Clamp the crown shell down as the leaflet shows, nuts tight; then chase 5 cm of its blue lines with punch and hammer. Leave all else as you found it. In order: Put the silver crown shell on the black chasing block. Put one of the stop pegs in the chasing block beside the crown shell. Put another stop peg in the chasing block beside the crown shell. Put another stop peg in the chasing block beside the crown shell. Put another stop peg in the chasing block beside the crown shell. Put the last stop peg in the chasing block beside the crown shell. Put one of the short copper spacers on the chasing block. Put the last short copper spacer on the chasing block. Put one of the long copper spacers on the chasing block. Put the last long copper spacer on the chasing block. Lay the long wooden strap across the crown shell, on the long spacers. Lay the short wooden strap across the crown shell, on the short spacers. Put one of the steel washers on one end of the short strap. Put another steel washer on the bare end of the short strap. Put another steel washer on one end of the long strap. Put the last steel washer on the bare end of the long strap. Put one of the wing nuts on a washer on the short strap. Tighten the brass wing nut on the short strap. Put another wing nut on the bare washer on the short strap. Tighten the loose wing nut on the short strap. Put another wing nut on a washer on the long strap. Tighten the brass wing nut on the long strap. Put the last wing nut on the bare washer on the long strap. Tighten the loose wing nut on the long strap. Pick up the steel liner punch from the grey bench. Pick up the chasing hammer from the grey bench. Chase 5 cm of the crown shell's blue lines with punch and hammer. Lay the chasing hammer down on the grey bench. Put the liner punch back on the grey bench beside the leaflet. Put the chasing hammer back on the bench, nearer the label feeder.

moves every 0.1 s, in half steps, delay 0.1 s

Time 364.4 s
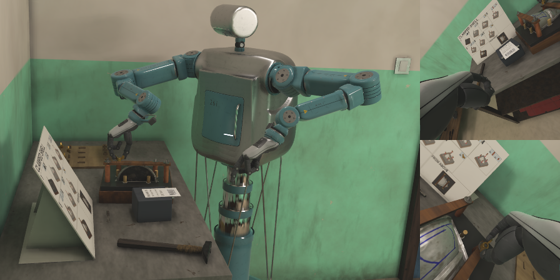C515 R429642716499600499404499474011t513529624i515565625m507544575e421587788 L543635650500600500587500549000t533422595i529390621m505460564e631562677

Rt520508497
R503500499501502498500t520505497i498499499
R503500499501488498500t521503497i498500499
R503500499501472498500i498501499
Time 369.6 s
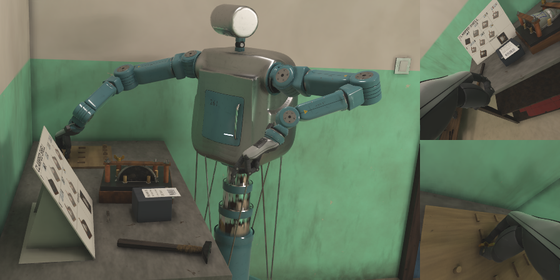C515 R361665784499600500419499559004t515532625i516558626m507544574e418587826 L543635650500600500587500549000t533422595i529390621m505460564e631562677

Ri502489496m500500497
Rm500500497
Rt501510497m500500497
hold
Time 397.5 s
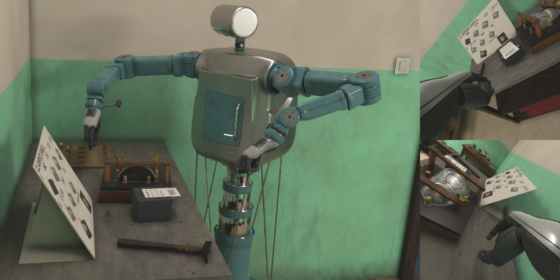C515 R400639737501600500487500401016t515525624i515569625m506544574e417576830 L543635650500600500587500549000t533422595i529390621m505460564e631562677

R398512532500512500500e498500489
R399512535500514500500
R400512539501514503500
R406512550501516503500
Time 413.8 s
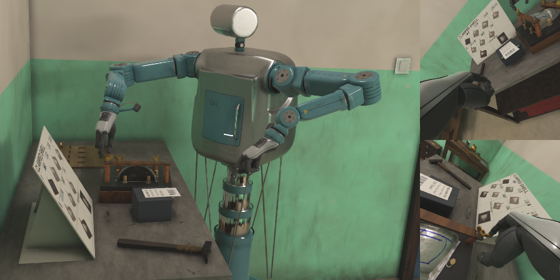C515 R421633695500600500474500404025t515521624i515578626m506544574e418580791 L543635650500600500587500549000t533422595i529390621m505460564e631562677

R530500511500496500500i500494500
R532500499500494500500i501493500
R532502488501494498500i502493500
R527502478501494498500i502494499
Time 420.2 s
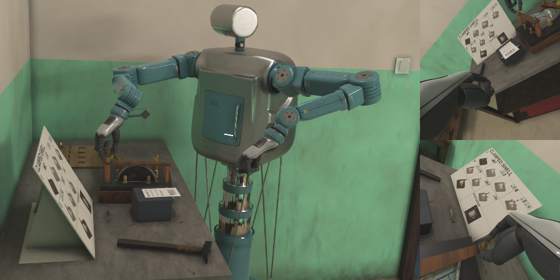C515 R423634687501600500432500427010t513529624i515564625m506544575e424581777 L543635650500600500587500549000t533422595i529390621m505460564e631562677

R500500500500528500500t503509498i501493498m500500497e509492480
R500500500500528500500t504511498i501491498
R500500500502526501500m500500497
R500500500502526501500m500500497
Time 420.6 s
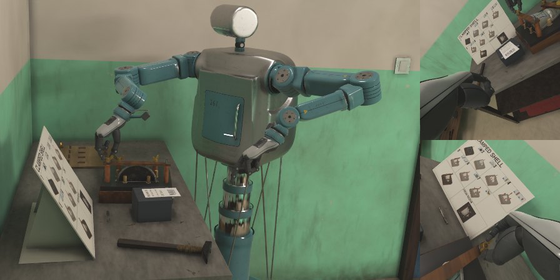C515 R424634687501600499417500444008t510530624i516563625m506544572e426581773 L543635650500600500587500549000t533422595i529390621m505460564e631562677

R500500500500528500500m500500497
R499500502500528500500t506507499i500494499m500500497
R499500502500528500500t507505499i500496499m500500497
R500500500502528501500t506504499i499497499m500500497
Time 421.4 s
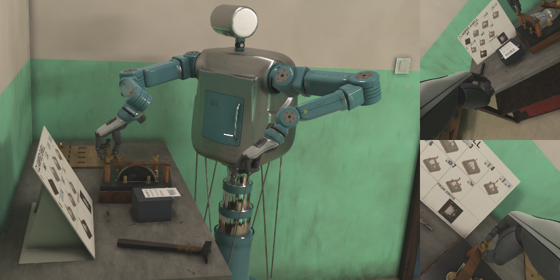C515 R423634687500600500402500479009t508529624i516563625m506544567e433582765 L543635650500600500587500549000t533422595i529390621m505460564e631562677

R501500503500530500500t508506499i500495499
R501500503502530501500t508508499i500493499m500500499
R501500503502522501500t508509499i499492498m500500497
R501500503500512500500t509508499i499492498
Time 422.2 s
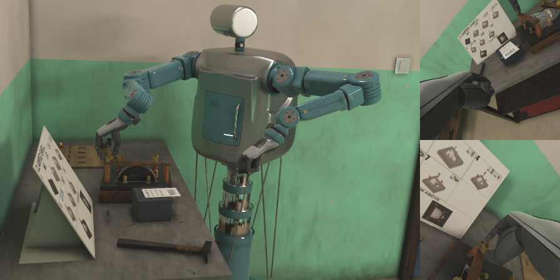C515 R423634687500600499400500502008t506530623i517563625m506544565e438582759 L543635650500600500587500549000t533422595i529390621m505460564e631562677

R501500503502514501500t509501501i498499500m500499504
R501500503501524498500m500500504
R501500503501528498500m500500503
R501502503502530501500m500500502
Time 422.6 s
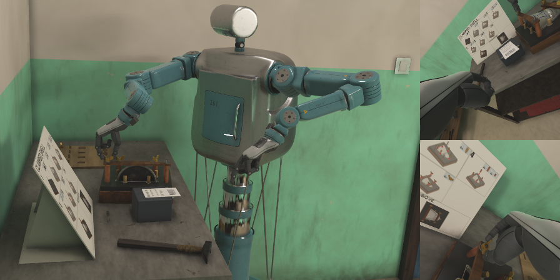C515 R423634687500600499401500513009t505529624i517564626m506544569e440582758 L543635650500600500587500549000t533422595i529390621m505460564e631562677

R501502503502530501500m500500502
R503502503501530498500e528486476
R503500503501530498500t510501501
R503500503500528500500m500500501
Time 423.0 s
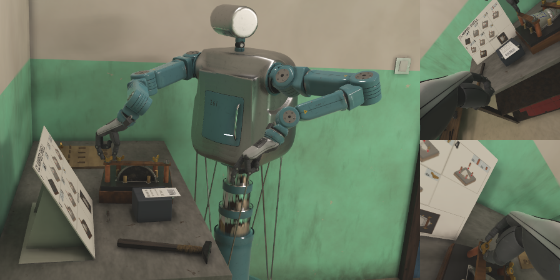C515 R423634687500600499405500532009t504529624i517563626m506544571e445581753 L543635650500600500587500549000t533422595i529390621m505460564e631562677

R503500503500520500500i498500500
hold
hold
R502500501500500500500
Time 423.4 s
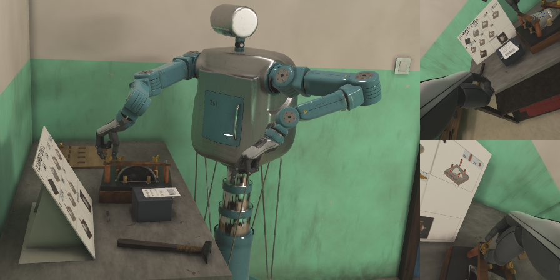C515 R423634687500600499409500541009t503529623i517563626m506544572e449580750 L543635650500600500587500549000t533422595i529390621m505460564e631562677

hold
hold
hold
R500500500500500500500
hold
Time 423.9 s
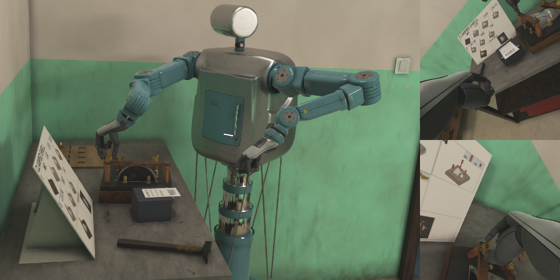C515 R423634687499600499408500540009t503529623i517563626m506544572e449580750 L543635650500600500587500549000t533422595i529390621m505460564e631562677

hold
hold
Rm500500501
R502500501503492499500t512501501e492490506
R503500503503478499500t512499501i499503500m500500501
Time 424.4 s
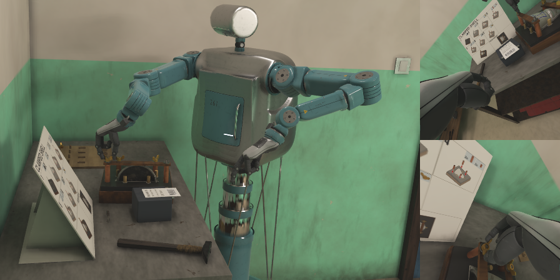C515 R423634687499600499408500538010t503529624i517563626m506544572e448580750 L543635650500600500587500549000t533422595i529390621m505460564e631562677

R503500503501468498500t511497501i498504500m500500501
R503500503501464498500t510496501i499504500m500500501
R501494503500466500500t509496501i498505500
R500486500500470500500t509496501
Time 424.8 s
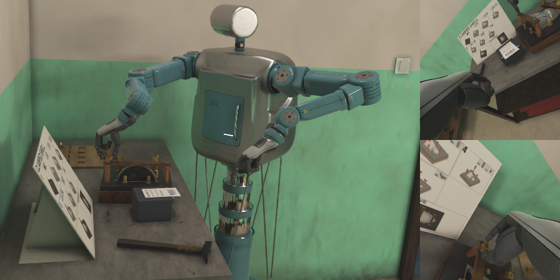C515 R423634687500600499401500517011t509528624i516565626m506544574e441579756 L543635650500600500587500549000t533422595i529390621m505460564e631562677

R498474499500482500500t507497500i498504500
R498468499t506500499e492476504
R500480500t502501499i500500499
Rt498501500i501499500
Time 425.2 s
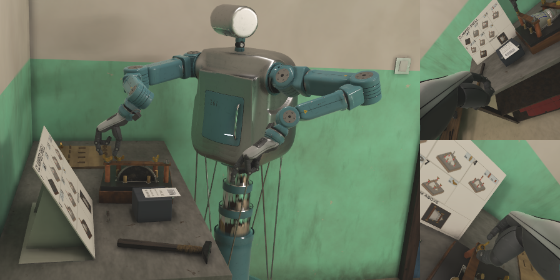C515 R423629687500600499400500502018t518524624i514570626m506544574e437577759 L543635650500600500587500549000t533422595i529390621m505460564e631562677

Rt496501500
R500500500i500499500
hold
R494494504
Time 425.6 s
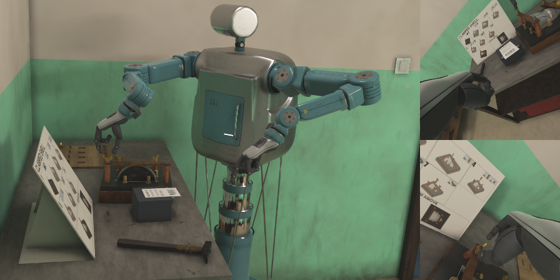C515 R423628687500600499400500502017t516524624i515569626m506544574e437576759 L543635650500600500587500549000t533422595i529390621m505460564e631562677

R485488514500498500500
R464490530500494500500
R440502551500492500500
R424512565501490498500
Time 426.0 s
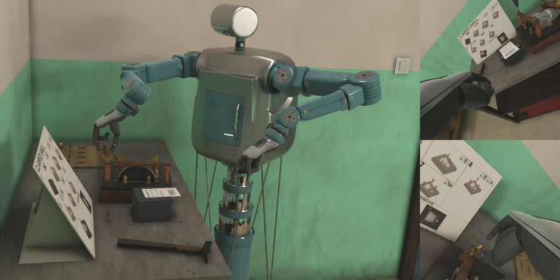C515 R420627690500600499400500501016t515525624i515568625m506544574e433575763 L543635650500600500587500549000t533422595i529390621m505460564e631562677

R419518569501490498500e448504581
R417518568500490500500e455500582
R417516568500488500500e461500582
R417516568500488500500e468502580
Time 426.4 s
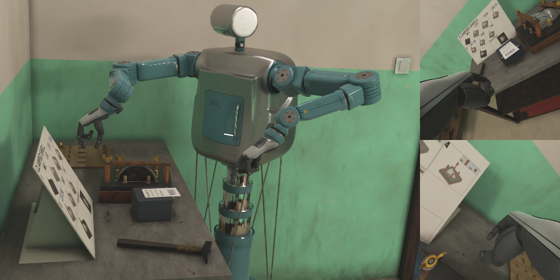C515 R403630704500600500400500493016t515525624i515568625m506544574e422576779 L543635650500600500587500549000t533422595i529390621m505460564e631562677

R416516570500488500500e475502578
R418516571500490500500e481502574
R418516571500490500500e484500569
R420518572500488500500
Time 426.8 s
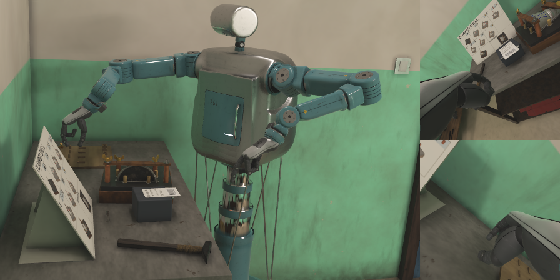C515 R385633719500600500401500485016t515525624i515568625m506544574e417576796 L543635650500600500587500549000t533422595i529390621m505460564e631561677

R423518575500488500500
R427518581500488500500
R432520584499488502500
R439520589499488502500
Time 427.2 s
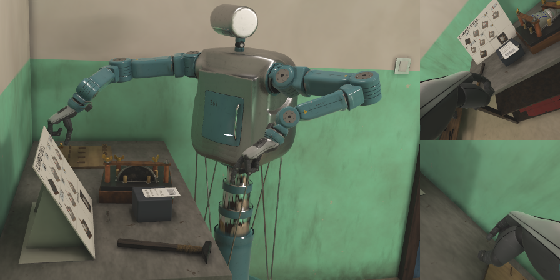C515 R369637735501600500403501476016t515525624i515568625m506544574e415577810 L543635650500600500587500549000t533422595i529390621m505460564e631562677

R445520591500486500500e506498568
R452520595500486500500e507490566
R459520598500486500500e512494568
R467520601500486500500e515498567
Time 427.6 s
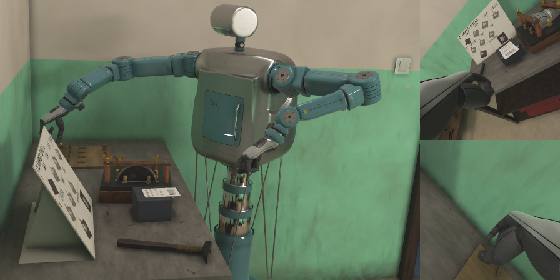C515 R357641754500600500406500466016t515525624i515568625m506544574e416577824 L543635650500600500587500549000t533422595i529390621m505460564e631562677

R474522605500486500500
R482522606500488500500
R486520605500488500500
R492520607500486500500
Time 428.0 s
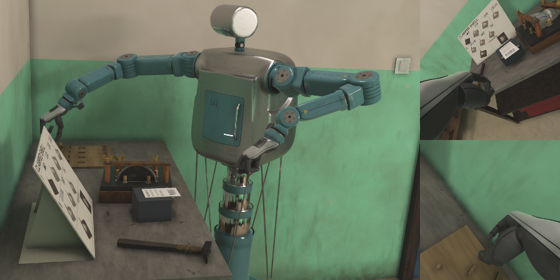C515 R351646776500600500410500457016t515525624i515568625m506544574e419576839 L543635650500600500587500549000t533422595i529390621m505460564e631562677

R494522608500486500500
R495522606500486500500
R495522606501486498500
R495522604500486500500
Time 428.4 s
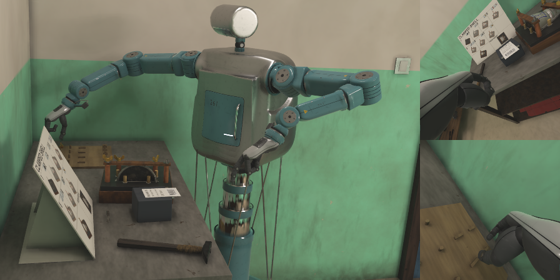C515 R349650796500600500414500449016t515525624i515568625m506544574e424575850 L543635650500600500587500549000t533422595i529390621m505460564e631562677

R497524601500486500500
R498530578500490500500
R497536544500494500500
R499532516
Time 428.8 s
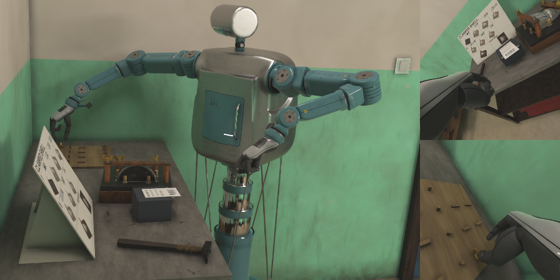C515 R348656819500600500419500441016t515525624i515568625m506544574e427575854 L543635650500600500587500549000t533422595i529390621m505460564e631562677

R501516504
R500504500
hold
hold
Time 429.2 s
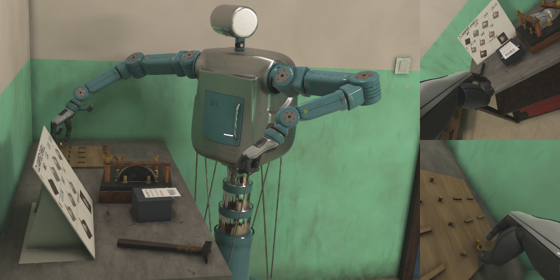C515 R348660822500600500420500440016t515525624i515568625m506544574e427577853 L543635650500600500587500549000t533422595i529390621m505460564e631562677

R501512498500496500500t500502500i500498500
R501524498500492500500t500504500i500496500
R501528498500492500500i500496500
R501522498500494500500t500504500i500496500
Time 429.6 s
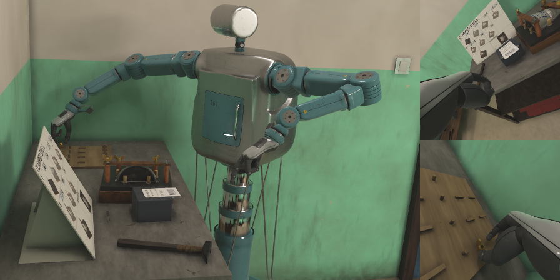C515 R348662821500600500422500438014t515526624i515567625m506544574e426579851 L543635650500600500587500549000t533422595i529390621m505460564e631562677

R502514501t500504500i500496500
R502508501500498500500i500496500
Rt500503500i501495500
Rt500504500i501495500
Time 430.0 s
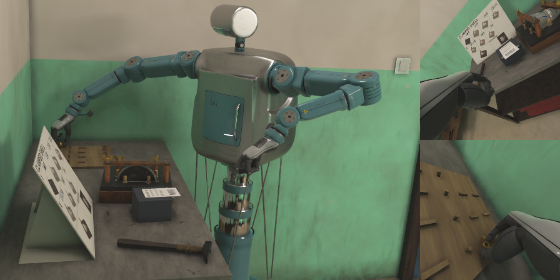C515 R348666821500600500424500435007t515531624i515562625m506544574e425582850 L543635650500600500587500549000t533422595i529390621m505460564e631562677

Ri501494500
Rt500502500i500496499
Rt500506498i501493497m500500498
Rt501510497i502489496m500500497
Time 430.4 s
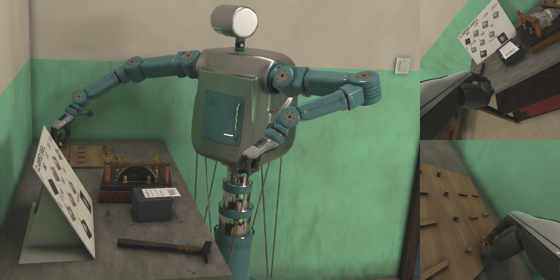C515 R348665821500600500424500435005t515532625i516560626m506544574e425582850 L543635650500600500587500549000t533422595i529390621m505460564e631562677

Ri502491497m500500497
Rt501511497i501490497m500500497
Ri501490497m500500497
R500492500m500500497
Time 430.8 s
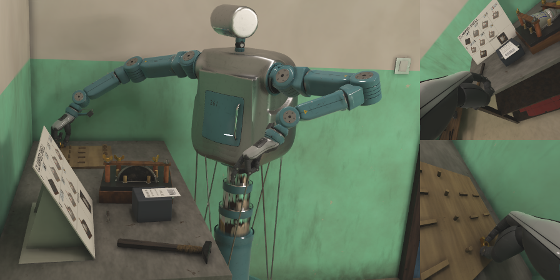C515 R348666821500600500424500435003t515533624i516559625m506544571e425582850 L543635650500600500587500549000t533422595i529390621m505460564e631562677

R500474500
R500452483500498500500m500500497
R502440458500494500500
R504446429500488500500
